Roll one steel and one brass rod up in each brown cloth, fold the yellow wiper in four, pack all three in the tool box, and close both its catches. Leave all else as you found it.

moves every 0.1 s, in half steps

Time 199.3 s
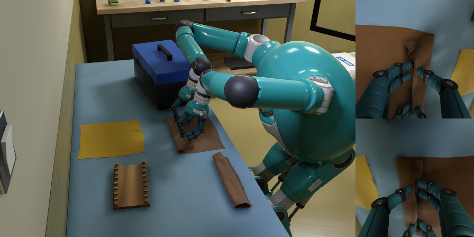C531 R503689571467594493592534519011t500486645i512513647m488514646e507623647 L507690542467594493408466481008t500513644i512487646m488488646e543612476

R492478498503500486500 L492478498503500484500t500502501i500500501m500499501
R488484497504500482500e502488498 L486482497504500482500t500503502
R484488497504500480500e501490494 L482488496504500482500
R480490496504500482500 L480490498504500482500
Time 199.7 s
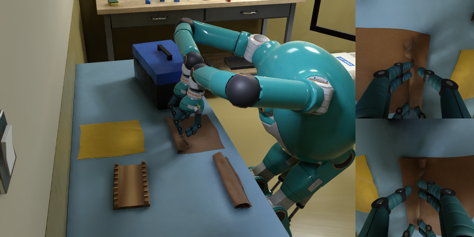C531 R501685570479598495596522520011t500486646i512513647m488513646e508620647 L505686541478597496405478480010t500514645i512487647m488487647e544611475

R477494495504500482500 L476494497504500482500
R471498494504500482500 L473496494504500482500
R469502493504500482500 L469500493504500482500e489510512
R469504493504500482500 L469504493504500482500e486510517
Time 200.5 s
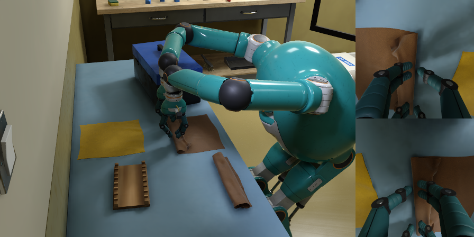C531 R491687568500600500598500520011t500486646i512513647m488513646e506624641 L495688539500600500402500480010t500514645i512487647m488487647e540617480

R498516500 L498516500500500500500
R500512500 L498512500
hold
R500506500 L500506500i500499500
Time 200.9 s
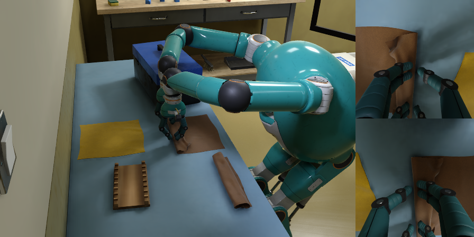C531 R491689568500600500598500520010t500486646i512512646m488513646e506625641 L495690539500600500402500479009t500514645i512488646m488488646e539618480

Lm500499500
Ri500502501 Li500498500
Lm500498501
Ri500503501m500501501 Li500497501m500497501
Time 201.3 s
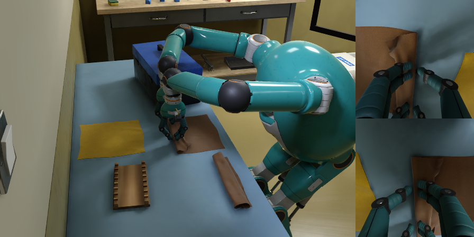C531 R491689568500600500598500520009t500486646i512511646m488513646e506626641 L495690539500600500402500479009t500514645i512488646m488489646e539618480

hold
hold
R502506500i500503501 L504504501i500497502m500497501
R504506501 L506504501
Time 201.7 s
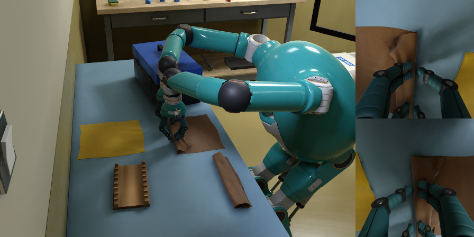C531 R491689568500600500598500520010t500486646i512513646m488512646e506626641 L495690539500600500402500479009t500514645i512488646m488488646e539618480

R510504502i500501501 L510504502m500496502
R514504503i500499500m500501501 L514506503
R516500503 L518506502
R518500504 L520506502i500499500m500499500
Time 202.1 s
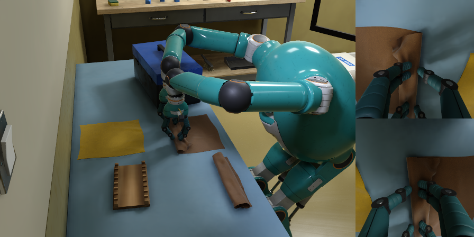C531 R494690569500600500598500520011t500486646i512513647m488513647e506626642 L498691540500600500402500480012t500514645i512486647m488485648e540618479

R518500504i500499500 L518500504i500501499m500501499
R520500504 L520500504m500501499
R520502504m500501500 L520502504
R518502504i500501500 L520502504
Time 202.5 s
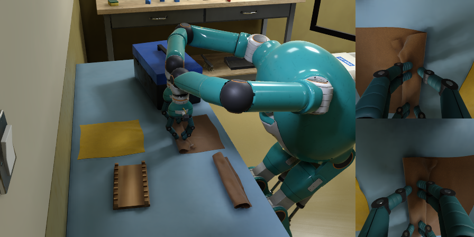C531 R497689570500600500598500520009t500486646i512512646m488512646e506625644 L502690541499600500402500479010t500514645i512488646m488487646e541617478

R518504504 L520502504
R518504504 L518504504m500499501
R516506503i500503501m500503501 L516506503i500498501
R512506503 L514506503
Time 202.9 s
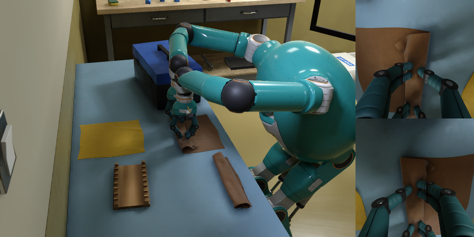C531 R501689570499600500598501520008t500486645i512511646m488512646e506625645 L506690542499600500402499480009t500514645i512489646m488488646e541616477

R508506502i500503501m500503501 Li500497502m500498502
R506506501m500503501 L504508499
Rm500501501 L502508498i500497502
Ri500499500m500499500 Li500498501
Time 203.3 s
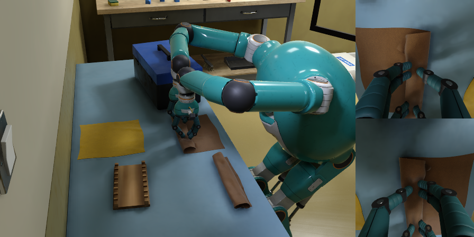C531 R502689570500600500598501520010t500487645i512514647m488515647e506625645 L507690542499600500402500480009t500512644i512486647m488486648e542616477

Rt500498501i500499500 Li500500499m500501499
Lt500503502i500501499
hold
Rt500497501 Lt500504502
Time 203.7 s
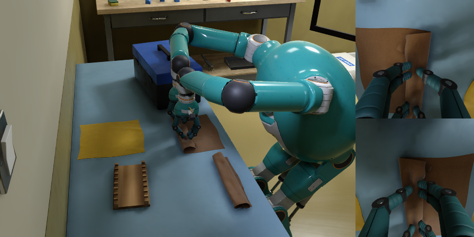C531 R502689571500600500598500520009t500487645i512513647m488513647e506625645 L507690542500600500402500480008t500512645i512486647m488487647e542616477

hold
Lt500505502
hold
Lt500506502
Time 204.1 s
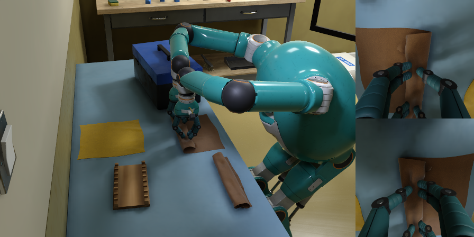C531 R502689571500600500598500520010t500486645i512513647m488513647e506625645 L507690542499600500402500480009t500512645i512486647m488487647e542616477

hold
hold
Rt500497502 L498504500
Lt500505502
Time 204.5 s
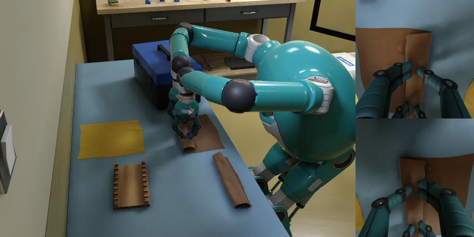C531 R502689571500600500598500520010t500486645i512513647m488513647e506625645 L507690542499600500402500480010t500514645i512486647m488487647e542616477

hold
Rt500497501
Lt500505501
hold
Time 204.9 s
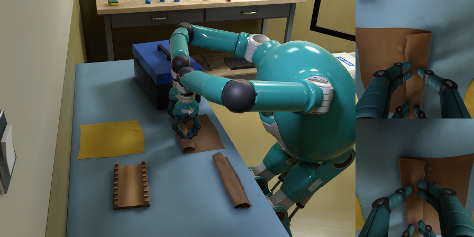C531 R502689571500600500598500520010t500486646i512513647m488513647e506625645 L507690542499600500402500480010t500514646i512486647m488487647e542616477

hold
hold
hold
Lt500502501
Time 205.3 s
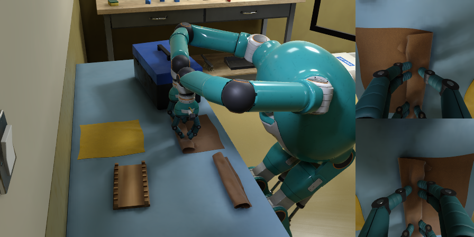C531 R502689570500600500598500520011t500486646i512513647m488513647e506625645 L507690542500600500402500480012t500516645i512486647m488487647e542616477

Rt500498500
hold
Lt500501501
hold
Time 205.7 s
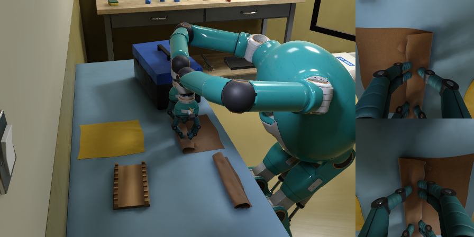C531 R502689571500600500598500520011t500486645i512513647m488513647e506625645 L507690542500600500402500480011t500515645i512486647m488487647e542616477

hold
hold
Rt500498501
hold
hold
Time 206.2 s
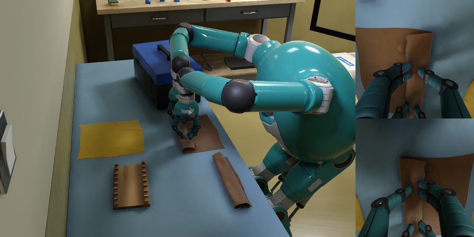C531 R502689571500600500598500520011t500486645i512513647m488513647e506625645 L507690542500600500402500480011t500514645i512486647m488487647e542616477

hold
R500502500 L502502500
R504502501 L504502501
R508502502e500494500 L506502501
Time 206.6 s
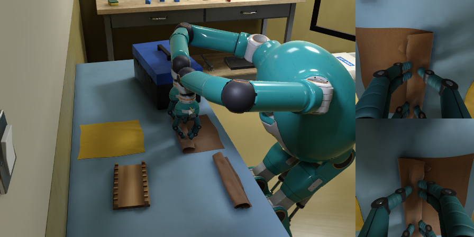C531 R503689571500600500598500520011t500485645i512513647m488513647e506625645 L508691542500600500402500480011t500515646i512486647m488487647e542616477

R510502502e500494502 L510502502t500501501
R514500503t500499501e502496500 L514502503
R518500504e502496502 L518500504
R520500504t500501500 L522500505t500499499
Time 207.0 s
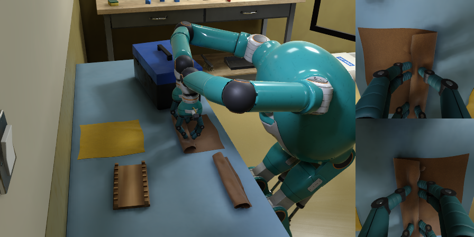C531 R506689571500600500598500520012t500484646i512513647m488513647e507624646 L510691543500600500402500480012t500516647i512486647m488487647e542616476

R523500505t500502499 L523500505t500498499
R523500505 L523500505
R523500505 L524502503
R523500505 L524502503e504490499
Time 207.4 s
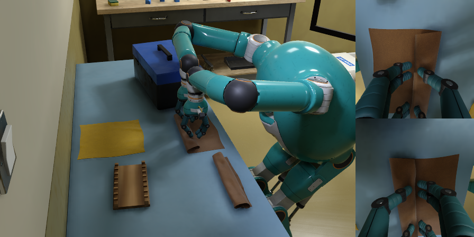C531 R511689572499600500598501520010t500486645i512513647m488513647e507623647 L516690544499600500402499480010t500514645i512486647m488487647e543615475

R522498505 L522500505
R516492503 L518494504
R508484502 L510486502
R502478500 L504480501
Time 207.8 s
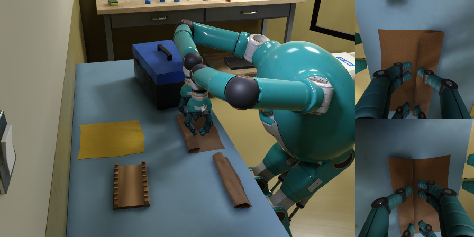C531 R514687573500600500598500520010t500486645i512513647m488513647e507622647 L519688544499600500402500480010t500514646i512486647m488487647e544612475

R500478500 L500480500
R490484498 L490484498
R482490496 L480488496
R478494495 L477492495
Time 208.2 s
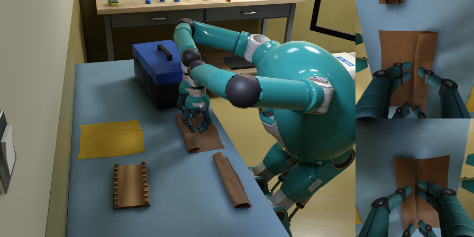C531 R512683573500600500598500520010t500486645i512513647m488513647e508621647 L516685544500600500402500479010t500514646i512486647m488487647e544611475

R477494495 L477494495
R477498495 L478498495
R478500495 L478500495
R480502496 L478502495
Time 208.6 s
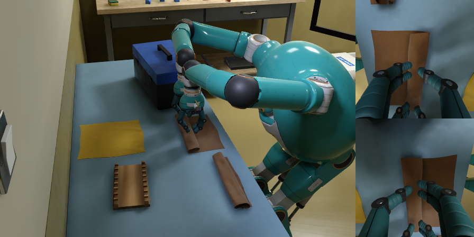C531 R507683571500600500598500520010t500486645i512513647m488513647e507621646 L511684543500600500402500480010t500514646i512486647m488487647e544612476

R482502496 L482502496
R484502497e500496498 L484502497
R486502497 L486502497
R488500497 L488500497
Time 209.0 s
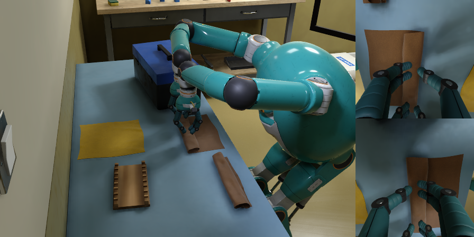C531 R504683571500600500598500520010t500486645i512513647m488513647e507621645 L508685542500600500402500479010t500514646i512486647m488487647e543613476

R490500498 L492500498
L494502499
R498500500
R498500500 L498500500
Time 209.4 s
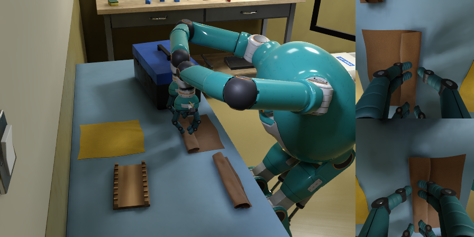C531 R502683571500600500598500520010t500486645i512513647m488513647e507621645 L507685542500600500402500480010t500514646i512486647m488487647e543614477

hold
hold
hold
hold
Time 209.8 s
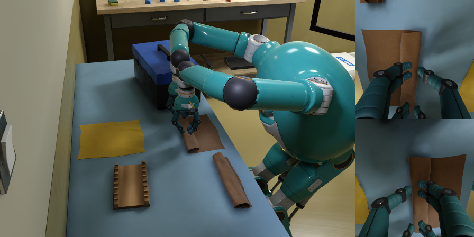C531 R502683571500600500598500520010t500486645i512513647m488513647e507621645 L507685542500600500402500480010t500514646i512486647m488487647e543614477

hold
hold
hold
hold
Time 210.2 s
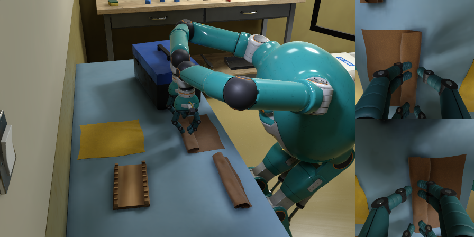C531 R502683571500600500598500520010t500486645i512513647m488513647e507621645 L507685542500600500402500480010t500514646i512486647m488487647e543614477

hold
hold
hold
hold
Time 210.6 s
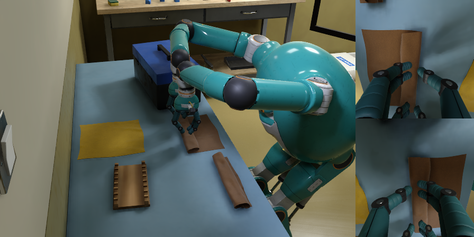C531 R502683571500600500598500520010t500486645i512513647m488513647e507621645 L507685542500600500402500480010t500514646i512486647m488487647e543614477

R498500500 L498500500
R496502499 L496502499
R496504499 L496504499
R494504499 L494504499
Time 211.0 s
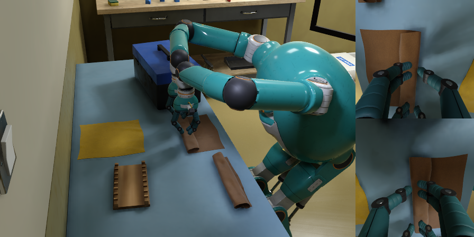C531 R502684570500600500598500520010t500486645i512513647m488513647e507622645 L506685542500600500402500479010t500514646i512486647m488487647e542614477

R492504498 L492504498
R490506498 L490504498
R488506497 L488506497
R488508497 L488508497
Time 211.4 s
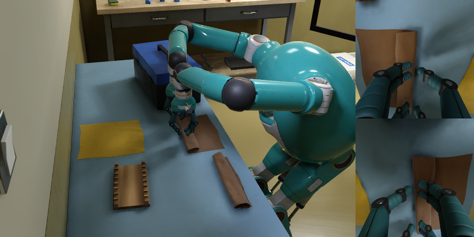C531 R499685570500600500598500520010t500486645i512513647m488513647e507623644 L504686541500600500402500480010t500514646i512486647m488487647e542615477

R490512498 L492512498e497500503
R494516499 L496516499
R500518500 L498518502
R506520501 L504520501
